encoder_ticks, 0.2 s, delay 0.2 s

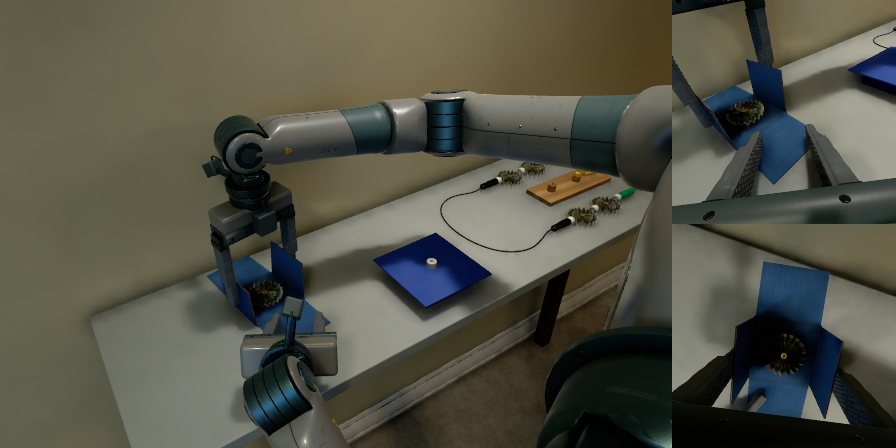R joints 73 20 -77 85 -107 96 72, 654 -78 43, 0 0 -100, -18 -98 0, 110. L joints 3 -5 -16 121 -150 71 -32, 557 -57 18, 56 -69 -45, -78 -63 0, 58. Torso joints 678. Base. Camera 109 374 640, 52 -63 -57, -78 -62 -3
2877,2280,1176,3015,835,3135,2871,110,2081,1990,1868,3422,342,2857,1683,58,678,0,0,2048

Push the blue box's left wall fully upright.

2870,2278,1172,3009,829,3127,2868,110,2082,1990,1866,3416,334,2865,1685,58,678,0,0,2048
